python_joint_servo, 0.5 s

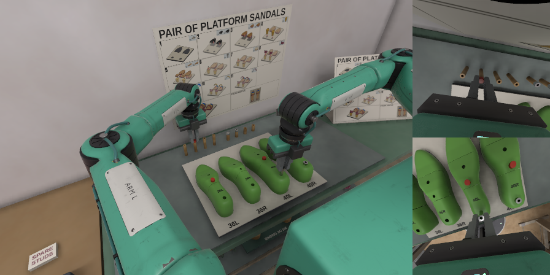R joints 94 38 -92 132 -91 89 -75, 403 -112 125, 5 -1 -100, -18 -98 0, 14. L joints 90 15 -95 64 -88 85 -131, 723 64 80, 0 0 -100, 0 -100 0, 12. Torso joints 587. Base. Camera 84 257 614, 73 -28 -62, -42 -90 -8
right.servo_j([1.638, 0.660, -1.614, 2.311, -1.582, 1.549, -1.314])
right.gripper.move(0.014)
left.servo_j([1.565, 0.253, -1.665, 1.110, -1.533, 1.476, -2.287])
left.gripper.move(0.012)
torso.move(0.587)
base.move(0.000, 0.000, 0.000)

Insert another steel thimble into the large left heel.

right.servo_j([1.630, 0.665, -1.611, 2.316, -1.591, 1.542, -1.488])
right.gripper.move(0.029)
left.servo_j([1.565, 0.253, -1.664, 1.109, -1.532, 1.477, -2.287])
left.gripper.move(0.000)
